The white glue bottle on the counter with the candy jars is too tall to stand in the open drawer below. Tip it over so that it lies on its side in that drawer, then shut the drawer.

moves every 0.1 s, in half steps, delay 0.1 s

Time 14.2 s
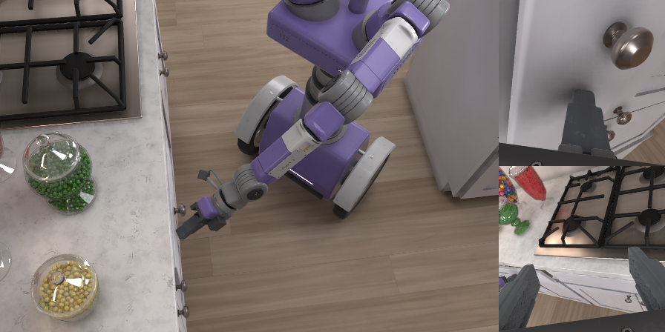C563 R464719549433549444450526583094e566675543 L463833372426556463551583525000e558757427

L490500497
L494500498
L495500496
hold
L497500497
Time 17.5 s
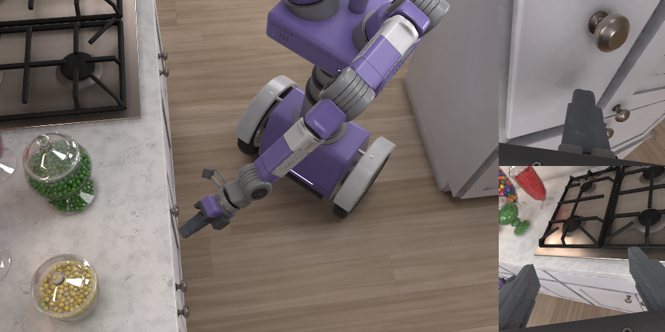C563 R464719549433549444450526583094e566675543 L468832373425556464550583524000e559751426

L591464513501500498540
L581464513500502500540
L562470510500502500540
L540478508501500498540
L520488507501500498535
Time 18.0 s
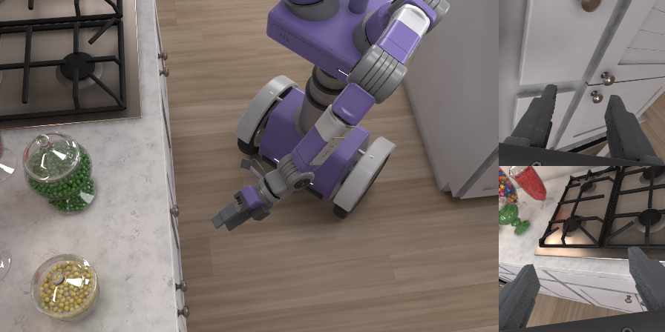C563 R464719549433549444450526583094e566675543 L491822375426556463550583524060e570729423

hold
L502500501
hold
hold
hold
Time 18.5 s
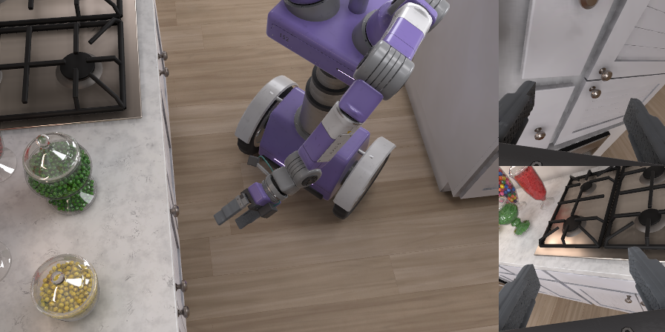C563 R464719549433549444450526583094e566675543 L494821376426556463550583525094e572726423

hold
hold
hold
hold
hold
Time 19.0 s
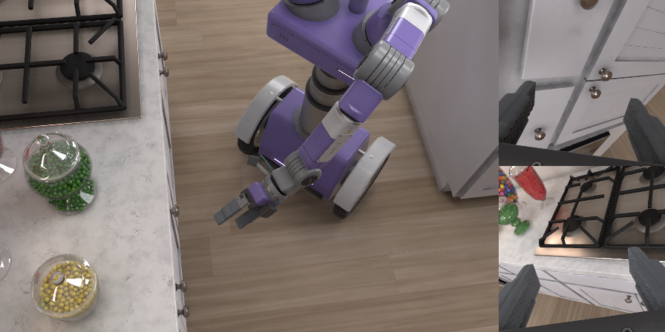C563 R464719549433549444450526583094e566675543 L493821376426556463550583525094e572726423

hold
hold
hold
hold
hold
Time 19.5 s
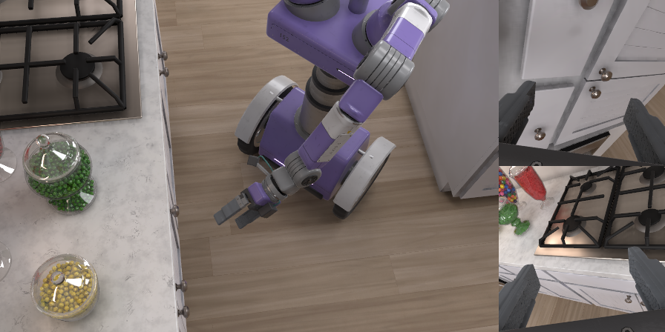C563 R464719549433549444450526583094e566675543 L493821376426556463550583525094e572726423

done
